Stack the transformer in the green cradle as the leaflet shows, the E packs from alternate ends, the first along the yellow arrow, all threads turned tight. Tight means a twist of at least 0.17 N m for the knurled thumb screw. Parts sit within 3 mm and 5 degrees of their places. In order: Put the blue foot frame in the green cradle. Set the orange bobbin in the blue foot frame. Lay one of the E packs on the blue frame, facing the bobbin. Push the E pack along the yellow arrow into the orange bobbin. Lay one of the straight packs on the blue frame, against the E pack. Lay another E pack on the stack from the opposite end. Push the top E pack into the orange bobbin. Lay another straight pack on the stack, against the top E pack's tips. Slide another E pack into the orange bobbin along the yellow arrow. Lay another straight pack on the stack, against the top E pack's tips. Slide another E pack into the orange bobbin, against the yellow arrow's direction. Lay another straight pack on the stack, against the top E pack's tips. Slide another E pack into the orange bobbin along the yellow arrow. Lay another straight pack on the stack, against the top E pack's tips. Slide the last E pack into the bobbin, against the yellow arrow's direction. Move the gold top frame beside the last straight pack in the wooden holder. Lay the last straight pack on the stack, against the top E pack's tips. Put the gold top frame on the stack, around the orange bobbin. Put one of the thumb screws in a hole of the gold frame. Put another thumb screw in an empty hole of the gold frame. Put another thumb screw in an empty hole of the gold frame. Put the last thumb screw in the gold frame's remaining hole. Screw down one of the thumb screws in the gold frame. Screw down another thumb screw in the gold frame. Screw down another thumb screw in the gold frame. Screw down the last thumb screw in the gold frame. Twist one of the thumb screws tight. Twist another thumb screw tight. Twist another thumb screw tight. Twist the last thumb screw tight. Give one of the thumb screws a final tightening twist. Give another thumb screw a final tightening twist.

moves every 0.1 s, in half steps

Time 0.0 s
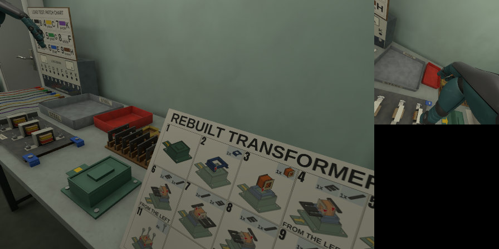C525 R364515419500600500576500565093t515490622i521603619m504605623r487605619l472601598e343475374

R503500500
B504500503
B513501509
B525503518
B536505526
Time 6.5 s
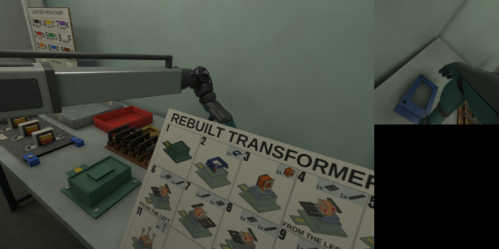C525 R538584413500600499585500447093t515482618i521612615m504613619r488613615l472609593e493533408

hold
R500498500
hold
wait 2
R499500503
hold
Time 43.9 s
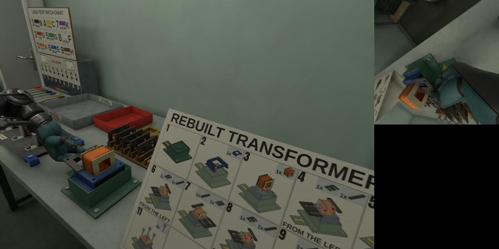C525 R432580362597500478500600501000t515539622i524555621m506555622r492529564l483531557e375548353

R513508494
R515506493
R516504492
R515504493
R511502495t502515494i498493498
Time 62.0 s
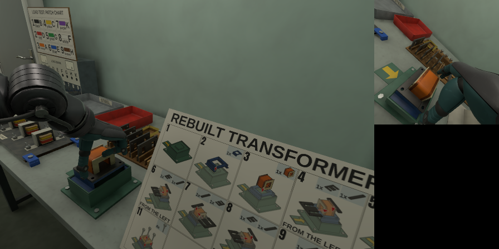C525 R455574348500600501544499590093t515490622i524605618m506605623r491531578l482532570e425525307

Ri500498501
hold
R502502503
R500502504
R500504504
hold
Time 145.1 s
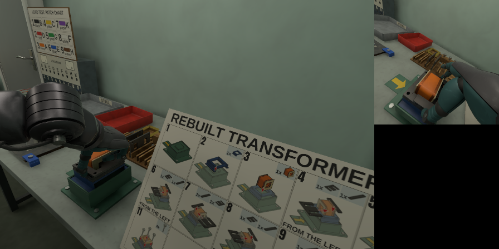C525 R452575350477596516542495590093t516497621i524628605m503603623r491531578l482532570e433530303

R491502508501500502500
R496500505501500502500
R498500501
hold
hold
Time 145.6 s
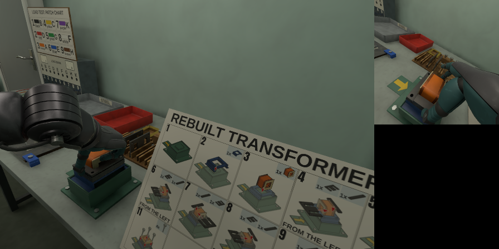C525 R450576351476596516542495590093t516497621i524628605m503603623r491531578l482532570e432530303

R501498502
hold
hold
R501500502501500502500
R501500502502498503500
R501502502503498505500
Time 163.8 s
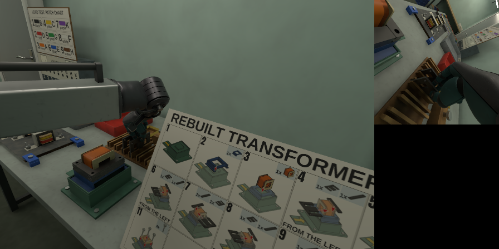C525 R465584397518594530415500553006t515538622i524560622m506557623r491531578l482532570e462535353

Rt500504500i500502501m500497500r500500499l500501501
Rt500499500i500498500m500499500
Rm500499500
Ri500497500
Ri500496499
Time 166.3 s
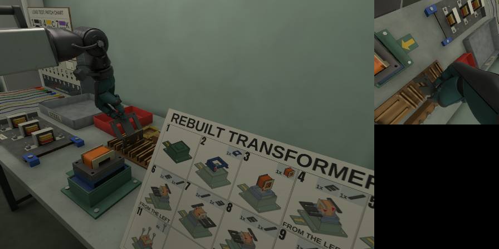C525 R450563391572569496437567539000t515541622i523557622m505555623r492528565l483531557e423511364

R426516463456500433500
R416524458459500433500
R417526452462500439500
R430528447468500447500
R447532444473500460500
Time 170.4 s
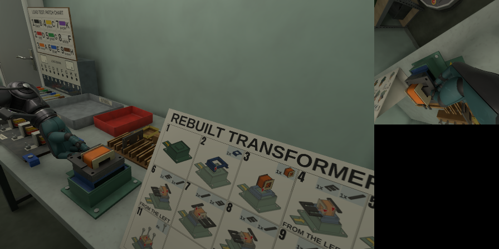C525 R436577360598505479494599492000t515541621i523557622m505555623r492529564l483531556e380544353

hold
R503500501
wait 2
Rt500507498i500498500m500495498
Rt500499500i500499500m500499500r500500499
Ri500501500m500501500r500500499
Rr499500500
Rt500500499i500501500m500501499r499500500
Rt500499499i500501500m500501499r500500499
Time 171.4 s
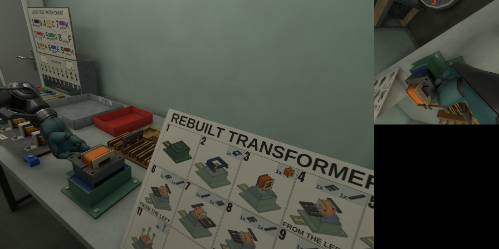C525 R436577360598505479494599492004t515539621i523559622m505557623r492529565l483531556e380544353

Rt500495500i500505501m500505500r500500501l500500501
Rt500490501i500510501m500509500r500500503l499500505
Rt500488501i500512501m500511500r500499506l500499507
Rt500487500i501513500m501512499r499502509l499501507
Rt500488500i501511500m501511500r499502507l500501504
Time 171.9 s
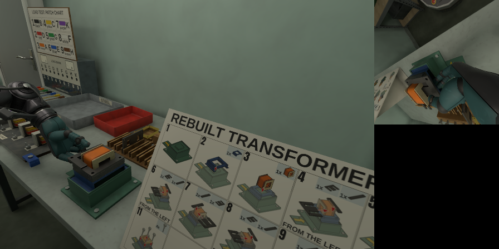C525 R436577360598505479494599492031t515525622i523573623m506570623r492529572l482531563e380544353

Rt500488500i501511500m501511500r499502505l500501503
Rt500488500i500511500m500511500r500501504l500501506
Rt500490500i500509500m500510500r500501503l500501506
Ri500505500l500501505
Ri500501500
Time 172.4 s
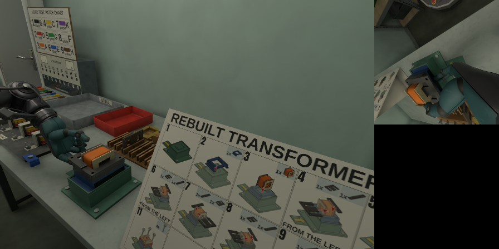C525 R436577360598505479494599492059t515511622i524585623m506585623r491532578l482532570e380544353

hold
hold
R499500503i500501499
R494500506
R485500509503502501500
R474500516506504499500
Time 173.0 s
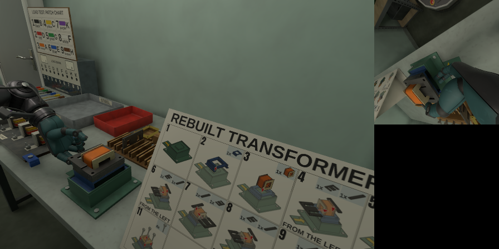C525 R433577362597505478494600494060t515510622i524585622m506585623r491532578l482532570e379544354

R477500519523508495500i500500501
R486500516546518491500
R495500508563526487500
R500500504575530485500
R505500504582532480500
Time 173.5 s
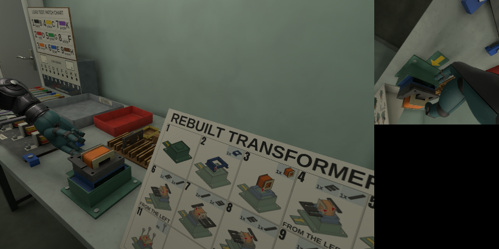C525 R430577364591510461510588546060t515510622i524585623m506585623r491532578l482532570e375543351

R504500502585534481500
R504500502585532481500
R506498501583532482500
R506500499577532484500
R510500496568528484500
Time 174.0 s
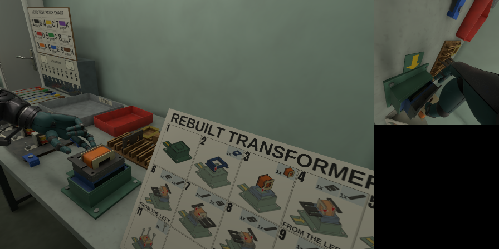C525 R431577364580532449543529585060t515510622i524585623m506585623r491532578l482532570e372545343

R513500494549518489500
R518500491526510493500
R520500487511504498500
R520500487
R518500491500500500500t501504500i500503500m500498500
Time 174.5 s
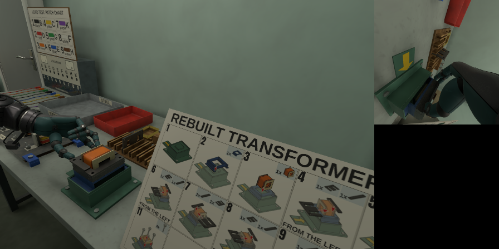C525 R435577361578538450550511586060t515510622i524585623m506585623r491532578l482532570e374547339

R513502494t501510499i500499500m500495499r500499496l501500498
Rt501516498i499496500m500492499l501499496
Rt501512498r500499496l502499496
R503500501t500491501i500500499m500504501r500500502l500501502
Rl500501502
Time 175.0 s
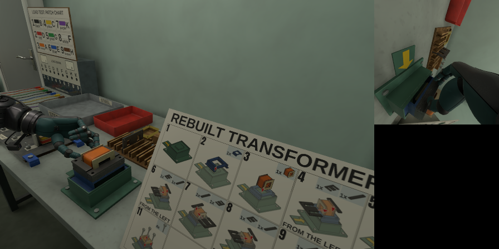C525 R436577361578538450550511586048t516519621i523583623m506581623r492531576l483532567e375548338

Ri501503500
Rm500503500l500501502
R502500499l500500502
R503500498t499499500
R506500499
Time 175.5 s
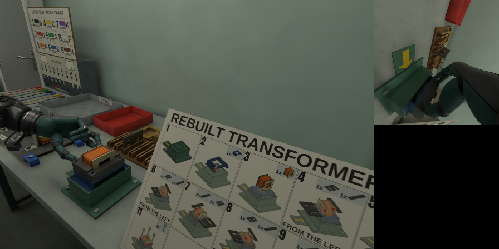C525 R436577360578538450550511586060t515510622i524585623m506585623r492531579l482532570e375548338

R506500499500498500500l500500501
hold
hold
R504502500
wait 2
R496496505t501498500i500502500m500503500
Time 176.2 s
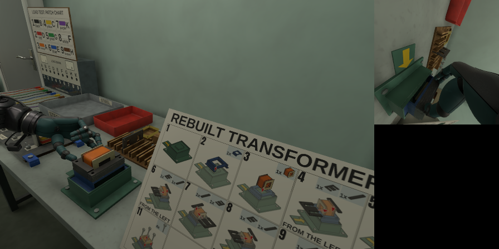C525 R437577360578538450549511586061t515509622i524585623m506585623r492531579l482532570e375548338

R489488509t501494499i500506499m500507500
R488466515502500503500t501491500i500509499m500510500
R499444517505500509500t500489500i500510498m500511500
R538442516511500514500t500489500i500510497m500511500
R579452515515500521500t500489500i500510497m500510500
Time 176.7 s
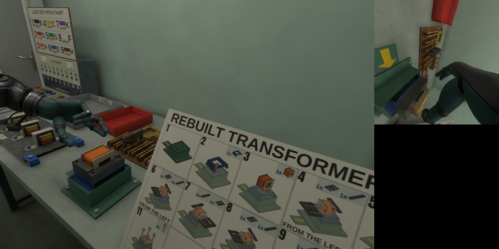C525 R440566364575547453548510587088t515496622i524598621m506600623r492531579l482532570e378537340

R610472515516500526500m500507500
R628488513517500527500
R635496513519500528500
R633498515519498528500
R629504512519498528500
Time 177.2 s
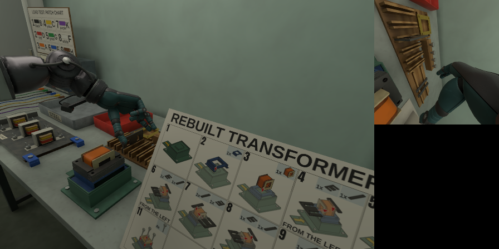C525 R474564369558573463545509589093t515490622i524603619m506605623r492531579l482532570e415525342

R626512510521500527500
R611540509519500528500
R594570508519500528500
R580590507518500526500
R566596504517500525500
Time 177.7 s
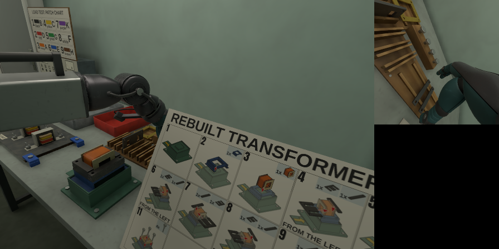C525 R501580372536590478544505590093t515490622i524603619m506605623r492531579l482532570e451530341

R546576502513500518500
R529548501507500512500
R513524502
hold
hold
hold
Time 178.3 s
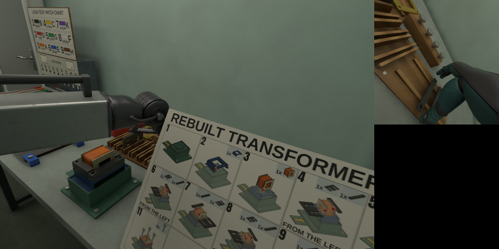C525 R506589372529594482544503590093t515490622i524603619m506605623r492531579l482532570e462539339

hold
hold
R498500501
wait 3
R500506500
R500514500501500502500
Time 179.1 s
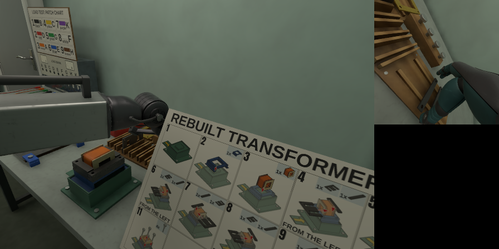C525 R505590372529594482544503590093t515490622i524603619m506605623r492531579l482532570e462539339

R501520502
R501524502
R498520501
R498512501
hold
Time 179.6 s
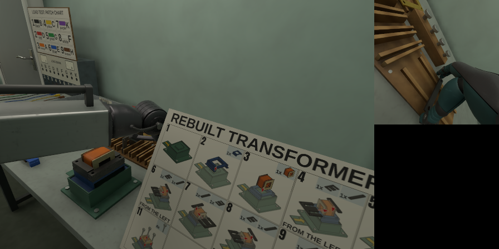C525 R505595372529594483544503590093t515490622i524603619m506605623r492531579l482532570e462543339

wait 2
Rt500504500i498505498m497498500
Ri499504498
Ri499504498m498498500
Rt500502500i500504498m500498500
Ri500505498m500498500
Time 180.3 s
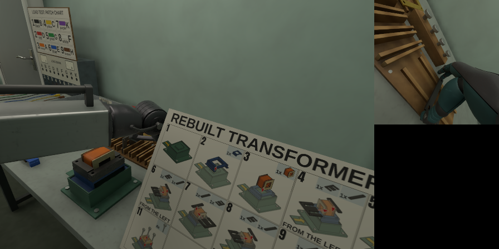C525 R505595372529594483544503590093t515494622i523608617m504603623r492531579l482532570e462544339

Rt500502500i500505498m500498500
Rt500503500i500505497m500497500
hold
Rt500504500i501504498m500496500
Ri501505497m500494501
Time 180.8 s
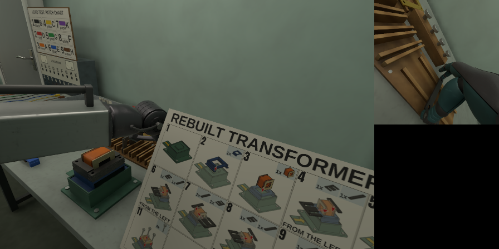C525 R505595372529594483544503590093t516495622i523615613m504603623r492531579l482532570e462544339

Ri501505497
Rt499501501i500504498
hold
R500496500
R500490500
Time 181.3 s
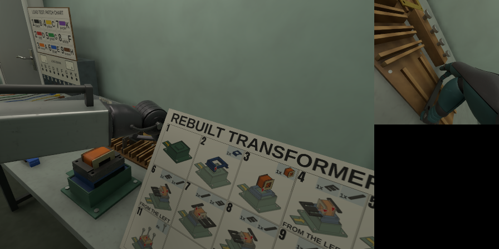C525 R505595372529594483544503590093t516493622i524621610m504601623r492531579l482532570e462543339

R492472495
R485454491
R472436484
R460424477
R452426471
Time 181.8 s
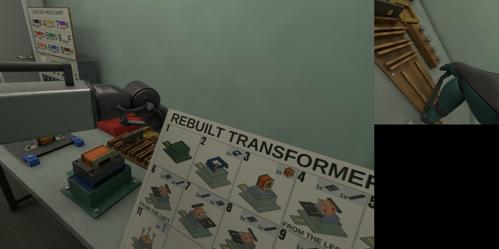C525 R499580369529594483544503590093t516493622i524621610m504601623r492531579l482532570e456531336

R447436467
R437458461
R426482456
R420494453
R416500451
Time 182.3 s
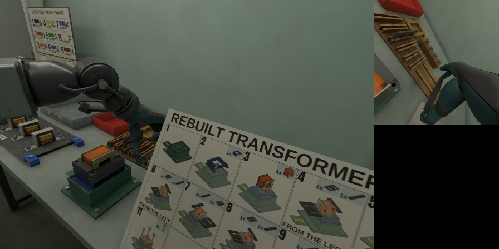C525 R480570357529594483544503590093t516493622i524621610m504601623r492531579l482532570e437523324

R416502451
R418504454
R429510468
R445516482
R466518495
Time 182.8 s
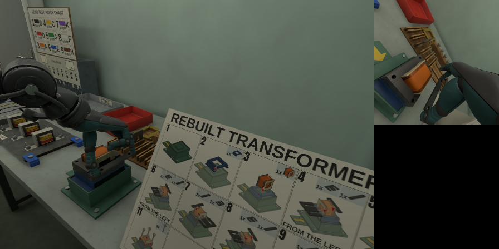C525 R460572347529594483544503590093t516493622i524621610m504601623r492531579l482532570e417525313

R483514503
R494506506
hold
hold
hold
hold
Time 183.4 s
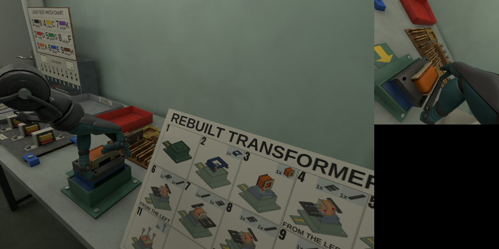C525 R457574347529594483544503590093t516493622i524621610m504601623r492531579l482532570e415526313

R499502503
R496502505499500498500
R493504507
R491504508
R494504509
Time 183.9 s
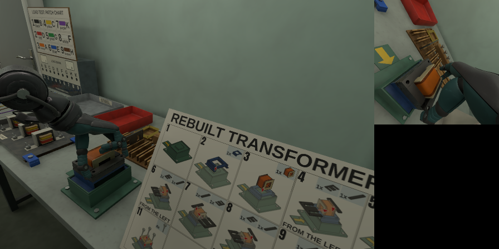C525 R455575348529594482544503590093t516493622i524621610m504601623r492531579l482532570e413527314

R494504509497500499500
R493504507
R496504505
R499504503
hold
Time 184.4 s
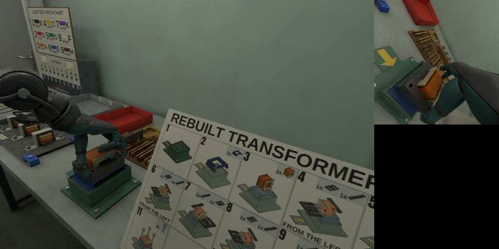C525 R454576350530594481544504590093t515493622i524621610m504601623r492531579l482532570e411527316

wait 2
Rt500501500i500501499m500499500
Rt500499500i500501500m500499500
Rm500501500
Rt500499500i500499500
R502496499m500501500
R502490499
R503480501
R504474500t500499500i500499501m500501500
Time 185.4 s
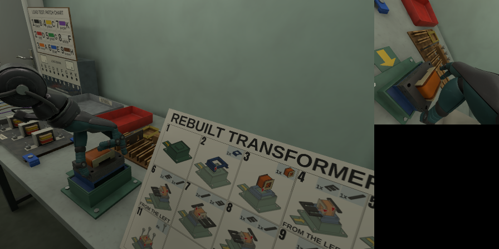C525 R454573349530594481544504590093t515492622i524620610m504602623r492531579l482532570e412525315

R504478500i500492505m501502500
R503486501i500489507m502503500
Rt500499500i500487507
hold
Ri500494503
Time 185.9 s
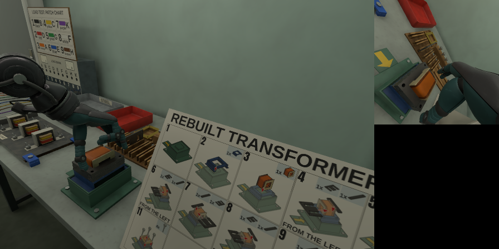C525 R455570349530594481544504590093t515490622i524607618m506605623r492531579l482532570e412523315

Rm501500500
R501498502503502501500t500502500i500496502m501498500
R501488506508510502500t500505500i500494502m501495500
R500478516517522504500t500508500i500492503m500492500
R501472537528542507500t500510500i500490503m500490500
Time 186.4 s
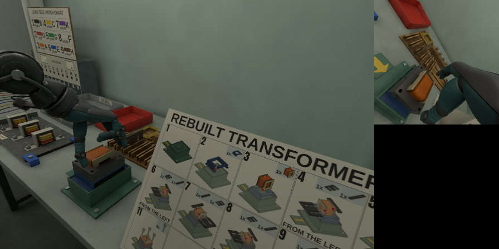C525 R454567351527595485551499586090t515495622i524600620m507601623r492531579l482532570e411521316

R502472557540558511500t500511500i500490503m500489500
R499482575547566511500t500511500i500489502m500489500
R497494584550572512500t500511500i500489501m500489500
R498500588552572513500t500509500i500489501m500489500
R498504588551572511500t500507500i500490500m500489500
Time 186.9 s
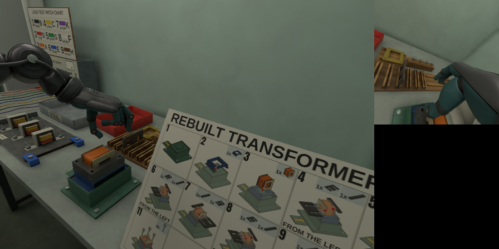C525 R454563372515598515592481533058t515510622i524583623m506584623r492531579l482532570e406522332

R496514582551574511500t500506500i500491500m500489500
R496530573552574513500t500505500m500488500
R496548559551570514500t500506500i500495500m500488500
R496562547545564512500t500507500i500493500m500494500
R497552533535548507500t500508500i500491500m500494500
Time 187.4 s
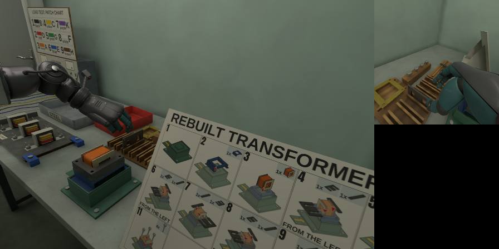C525 R452573392525585546592494461035t515519622i524572623m506567623r492531579l482532570e400534355

R500532519522530505500t500508500i500491500m500496500
R501516506511516503500t500509500
R501504502t500505500
Rt500505500
Rt500504499i500498500m500498499r500500499
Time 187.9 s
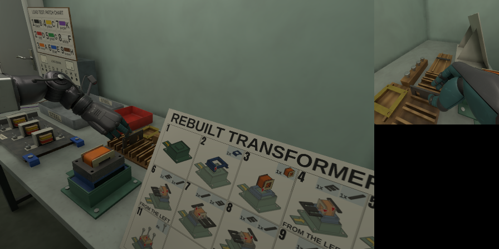C525 R452577394531581550585500447019t516529623i524563623m506563623r492531579l482532570e399538359

Ri500499500m500500499
R503508501
R502518499499498503500t499500500i500501500m500501500
R502528499
R502532499
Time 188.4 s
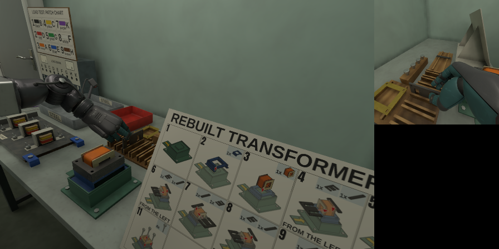C525 R452581394530581550585501448016t515532622i524563623m506563623r492531578l482532570e399541359

R503526501
R503516501
R502508499
hold
hold
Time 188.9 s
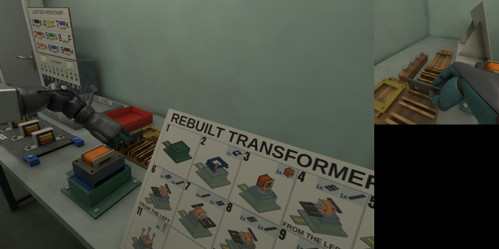C525 R452585394530581550585501448016t515532622i524563623m506563623r492531578l482532570e400544359

hold
Rt500503500i500496499m500497500
Rt500505500i500494499m500496500
Ri500495499m500495500
Rt500504500i500499500m500495500
Rt500504500i500498499m500495500
Rt500504500i500496499m500495500
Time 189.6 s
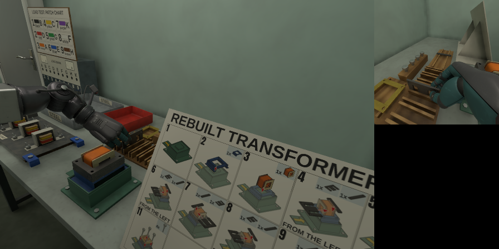C525 R452585394530581550585501448005t515538622i524558622m506557623r492531578l482532570e400544359

Rt500504500i500497499m500495500
Rt500499500i500502501m500501500
Rt501506497i500505501m500497498
Rt502517493i499500500m499492496r500499496l501500498
Rt503525488i498492498m499486493l501499496
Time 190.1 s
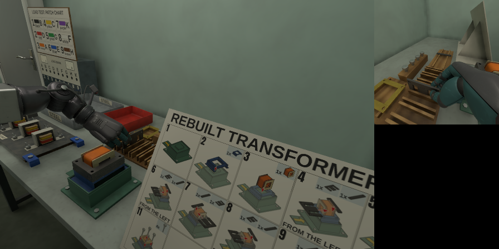C525 R452585394530581550585501448002t515540621i524559622m507556623r492531578l482532570e400544359

Rt503524488i498490497m498485492r500499496l502499496
R501498502t503524488i498490497m498482491r500499496l501499496
R501492502m496482491r500499496l501499496
R502480499i499491497r500499496l501499496
R502464499r500499496l501500496
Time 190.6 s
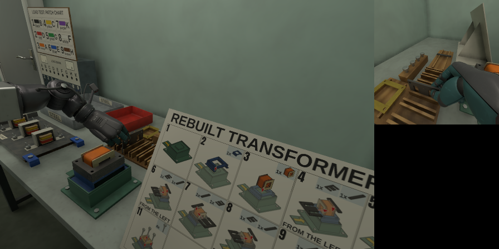C525 R452583394530581550586500448000t515541621i522556621m506555623r492529572l483530563e400542359

R502446496502500503500r500499496l501500497
R504428491506500506500
R510426478512500512500t503525487i499493498m498484492r500499496l500500498
R520432460521500522500
R528442443530498533500i498491497m498486493r500499496l500500498
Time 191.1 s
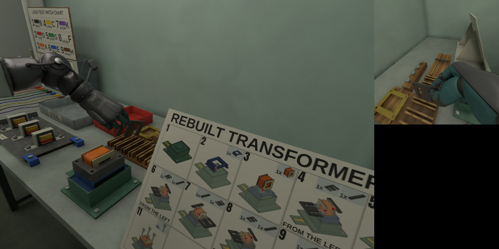C525 R454565389521579557585514449000t517541622i523557622m508553623r492528568l484530559e404525351

R534454430538498540500
R538462420542498542500
R537464419542498545500
R533474419542498545500t500525487i499490497r500501498l500501500
R527490418541498543500
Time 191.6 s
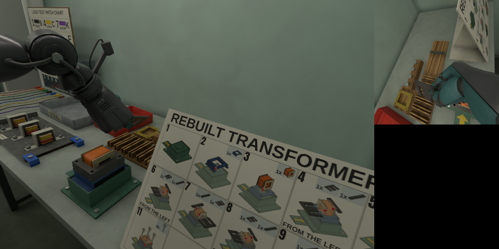C525 R462554369492554584569563466000t518541622i522558622m508552623r492528566l483530557e425515319

R520508415541498543500
R514522412541498543500
R509530412539498541500t499525487m497487493r500501498
R508532413537498541500
R504536422535496537500
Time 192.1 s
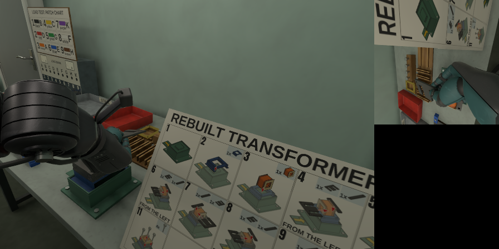C525 R466558345477513597537593497000t517540622i523558622m508552623r492529564l483531557e440528287

R498544440529496532500
R493550458519498523500
R488554472512498516500t498525487i499491497
R486548485509498511500
R491532494506500506500
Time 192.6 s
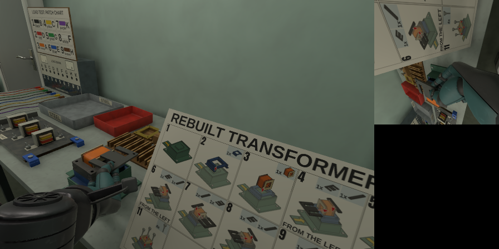C525 R464570333475489596517597515000t517540622i523557622m508552623r493529564l483531557e443546274

R495518496
hold
hold
hold
R501500502501500502500t497526487i499492498
